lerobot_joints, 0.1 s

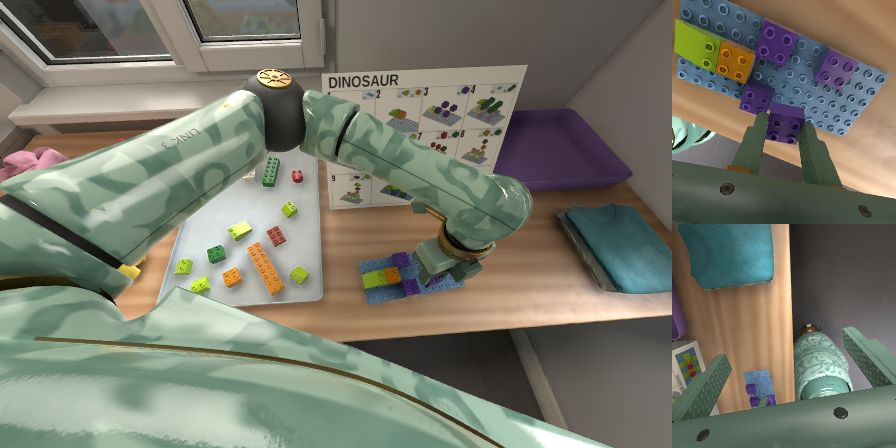R joints 164 77 -126 96 -137 150 -166, 417 -488 356, 0 0 -100, -85 -53 0, 110. L joints 95 -7 -99 93 114 -92 -15, 355 -123 71, -10 -6 -99, 60 -80 -1, 31. Torso joints 231. Base. Camera 176 20 507, 46 15 -87, 31 -95 0
{"right_j1.pos": 164.5, "right_j2.pos": 76.9, "right_j3.pos": -125.8, "right_j4.pos": 95.8, "right_j5.pos": -136.5, "right_j6.pos": 149.5, "right_j7.pos": -165.9, "right_grip.pos": 100, "left_j1.pos": 95.0, "left_j2.pos": -6.9, "left_j3.pos": -99.5, "left_j4.pos": 92.9, "left_j5.pos": 114.5, "left_j6.pos": -92.3, "left_j7.pos": -15.3, "left_grip.pos": 28, "t1.pos": 231.4, "forward.pos": 0.0, "left.pos": 0.0, "turn_left.pos": 0.0}

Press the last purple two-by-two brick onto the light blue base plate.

{"right_j1.pos": 164.4, "right_j2.pos": 76.9, "right_j3.pos": -125.7, "right_j4.pos": 95.8, "right_j5.pos": -136.5, "right_j6.pos": 149.5, "right_j7.pos": -165.8, "right_grip.pos": 100, "left_j1.pos": 92.6, "left_j2.pos": -11.6, "left_j3.pos": -98.6, "left_j4.pos": 84.7, "left_j5.pos": 114.6, "left_j6.pos": -94.1, "left_j7.pos": -24.9, "left_grip.pos": 0, "t1.pos": 231.4, "forward.pos": 0.1, "left.pos": 0.2, "turn_left.pos": 0.0}
